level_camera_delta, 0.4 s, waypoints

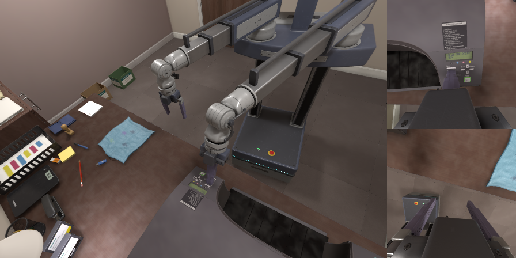R -175 605 593, 0 100 0, -90 0 44, 80. L -34 585 250, -21 92 -34, -86 0 51, 0. Camera 791, -12 77 63, 99 15 0

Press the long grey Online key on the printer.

R498502498500500500500 L504487507486500508540
